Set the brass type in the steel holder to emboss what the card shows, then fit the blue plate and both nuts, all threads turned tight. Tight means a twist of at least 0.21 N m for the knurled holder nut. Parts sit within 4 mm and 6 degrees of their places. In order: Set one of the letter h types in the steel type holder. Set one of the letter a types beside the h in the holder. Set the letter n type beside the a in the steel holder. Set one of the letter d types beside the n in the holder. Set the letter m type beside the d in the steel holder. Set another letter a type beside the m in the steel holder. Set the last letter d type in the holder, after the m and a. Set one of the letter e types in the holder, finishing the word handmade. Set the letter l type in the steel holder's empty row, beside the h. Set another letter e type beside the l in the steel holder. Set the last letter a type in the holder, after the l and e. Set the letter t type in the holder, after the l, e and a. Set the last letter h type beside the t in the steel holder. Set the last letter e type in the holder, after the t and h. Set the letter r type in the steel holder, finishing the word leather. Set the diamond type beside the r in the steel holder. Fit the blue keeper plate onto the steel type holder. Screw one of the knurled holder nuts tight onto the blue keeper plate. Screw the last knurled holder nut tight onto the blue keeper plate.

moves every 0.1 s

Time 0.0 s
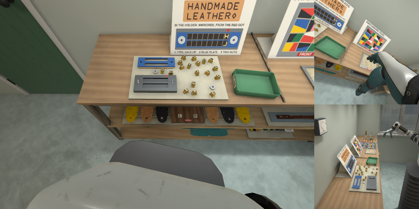C562 R670564302500600500521500598096t515488623i521606624m504606625r487607622l472604602e624549219 E512559

R498498499
R498496499e500500501
R498490499e500497503
R498482499e499493506
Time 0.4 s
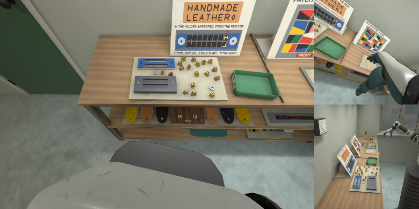C561 R670564302500600500521500598096t515488623i521606624m504606625r487607622l472604602e624551220 E512559

R498475499e499490509
R498470499e498490514
R498469500e498489517
R499471500e498486513
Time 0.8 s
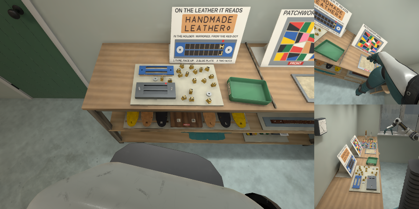C560 R670562305500600500521500598096t515488623i521606624m504606625r487607622l472604602e624557227 E512559

R499475500e498482508
R499476500e499480504
R498477500e499480503
R498476500e499480504
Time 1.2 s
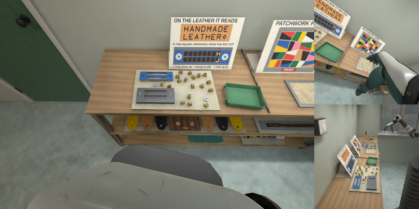C559 R671563306500600500521500598096t515488623i521606624m504606625r487607622l472604602e624559231 E512559

R498478500e499480503
R499482500e500479497
R499489500e500483494
Re500492497
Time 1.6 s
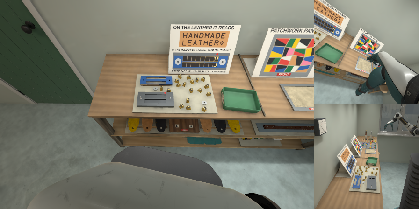C559 R671565307500600500521500598096t515488623i521606624m504606625r487607622l472604602e624559231 E512559

hold
hold
hold
hold
hold
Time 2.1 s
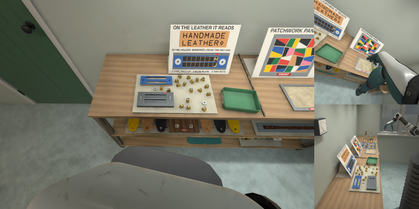C559 R671565307500600500521500598096t515488623i521606624m504606625r487607622l472604602e624558231 E512559

B500499504
B499497512
B497494521
B496492530
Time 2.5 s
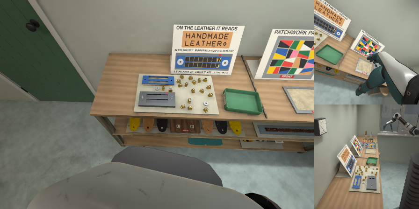C559 R671565307500600500521500598096t515488623i521606624m504606625r487607622l472604602e625558230 E512559

R499499499 B496490539
B496488546
B495485553
B494484560
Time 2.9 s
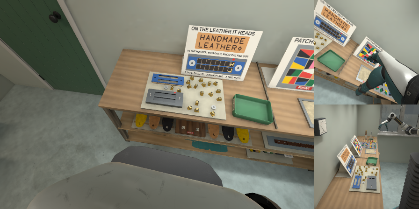C559 R671565307500600500521500598096t515488623i521606624m504606625r487607622l472604602e625558233 E512559

B494483566
B493481571
B493479576
B493479578
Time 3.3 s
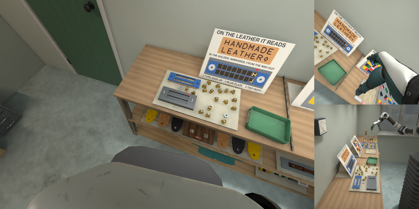C559 R671565307500600500521500598096t515488623i521606624m504606625r487607622l472604602e625558234 E512559

B493478582
B492478584
B492477585
B492477584
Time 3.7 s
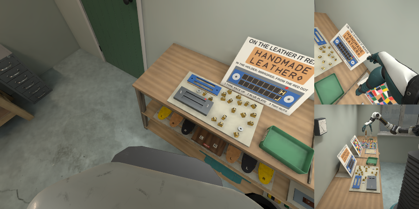C559 R671566307500600500521500598096t515488623i521606624m504606625r487607622l472604602e625558234 E512559

B493477583
B493478581
B493479578
B493480575
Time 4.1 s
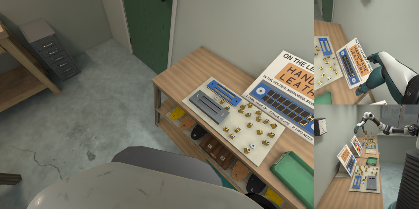C559 R671565307500600500521500598096t515488623i521606624m504606625r487607622l472604602e625558234 E512559

B493482569
B494484562
B495485556
B495487550
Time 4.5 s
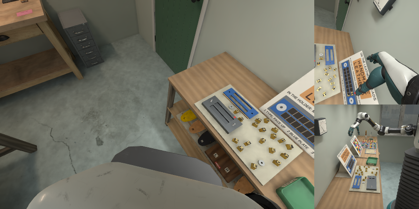C559 R671565307500600500521500598096t515488623i521606624m504606625r487607622l472604602e624558231 E512559

B496489542
B497491534
B497493525
B498496516
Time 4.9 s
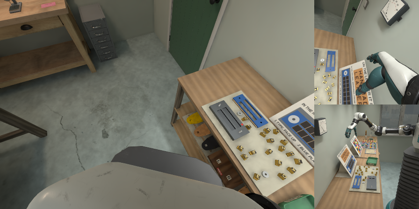C559 R671566307500600500521500598096t515488623i521606624m504606625r487607622l472604602e624558230 E512559

B499498508
hold
hold
hold
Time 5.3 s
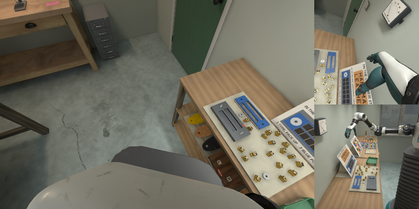C559 R671565307500600500521500598096t515488623i521606624m504606625r487607622l472604602e624558231 E512559

hold
E495500
E475498
E444495
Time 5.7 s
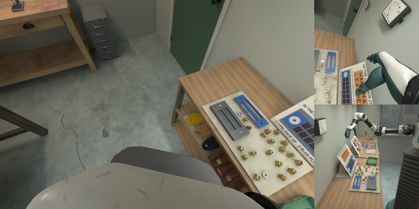C559 R669565311500600500518500598096t515488623i521606624m504606625r487607622l472604602e624558234 E511559

E410492
E383489
E368488
E369488
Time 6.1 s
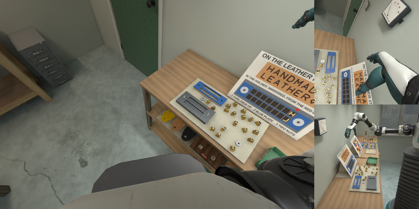C557 R630566365500600500483500598096t515488623i521606624m504606625r487607622l472604602e615559277 E490557

E388490
E419493
hold
hold
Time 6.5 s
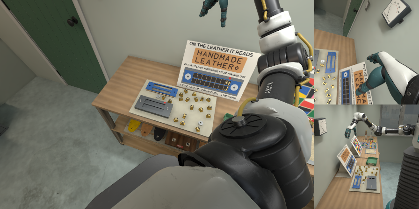C555 R553567410500600500439500580096t515488623i521606624m504606625r487607622l472604602e581560325 E463555

hold
hold
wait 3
Rm500499500
Ri498500500m500488501r500494501l500499500
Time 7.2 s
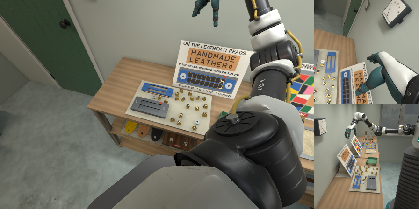C555 R549567411500600500438500578096t515488623i521606624m504606625r487607622l472604602e579560326 E462555

Ri496500500m500457488r500467498l502482507
Ri495500500m502443464r502439474l505451500
Rm502459455r502447453l507439474
Ri498500500m502482467r504472453l505458452
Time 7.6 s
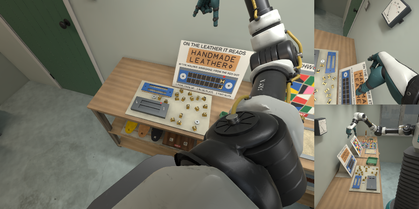C555 R549567411500600500438500578072t515488623i516604624m506546585r490542585l478543589e579560326 E462555

Rl503486463
Rm500498493r500499492l500500482
Rr500500498l500501496
R497503498499499499500r500500498l500501497
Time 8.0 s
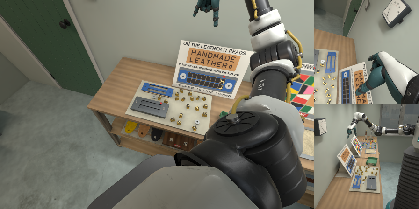C555 R549567411500600500437500578072t515488623i515606624m506543575r490540570l478538561e579560326 E462555

R494512498498497499500r500500498
R489523498496495498500r500500498
R485533498494494496500r500500498l501500500
R481541498493492496500
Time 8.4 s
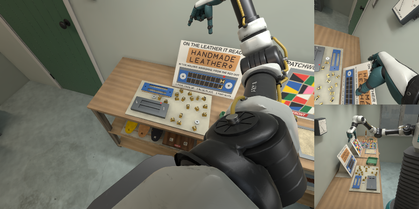C555 R545578411504600493432508573072t515488623i515606624m506543575r490539567l479539560e574565328 E462555

R480545498493491495500r500501499
R480547497492491494500
R479546497492491494500
R479546497493491494500
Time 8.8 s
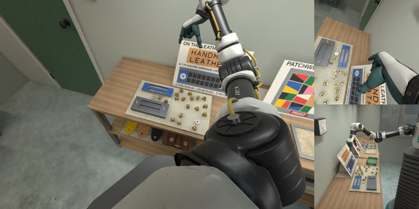C555 R537598410513598483424521562072t515488623i515606624m506543575r490540566l479539560e562575332 E462555

R479546497494491494500
R479547496493491493500
R480546497494491493500
R480544497494491493500
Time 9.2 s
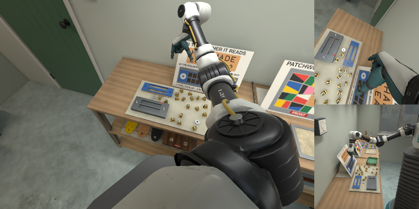C555 R530618409524594476420533549072t515488623i515606624m506543575r490540566l479539560e547583334 E462555

R481542497495492494500
R483536496496493494500
R488528496497495495500
R492518497498496496500
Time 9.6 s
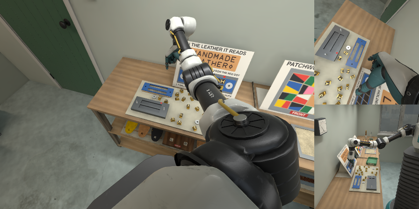C555 R524631408533591473418542540072t515488623i515606624m506543575r490540566l479539560e533584335 E462555

R496507498
hold
hold
hold
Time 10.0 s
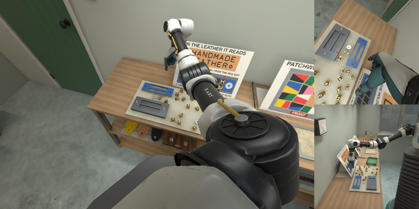C555 R523633408535590473418543539072t515488623i515606624m506543575r490540566l479539560e531583335 E462555

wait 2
R500497497
R500496496
R500496496
hold
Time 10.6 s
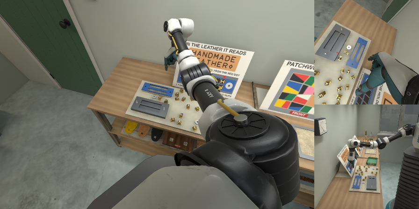C555 R523633408535590473419543539072t515488623i515606624m506543575r490540566l479539560e531584335 E462555

hold
hold
R501501497501502501500t500511502i500489502
R504504497502504502500
R507507496503506503500t500513501i500486501
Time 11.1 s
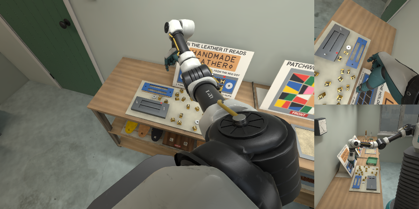C555 R524634408533591473419542541058t515496625i515596626m506543575r490540566l479539560e534586334 E462555

R508508496503507504500t500510500i500489500
R509511495504508504500t500509499i500490499
R508511496504509505500t500509499i500490499
R509512495504509505500t500510500i500488500
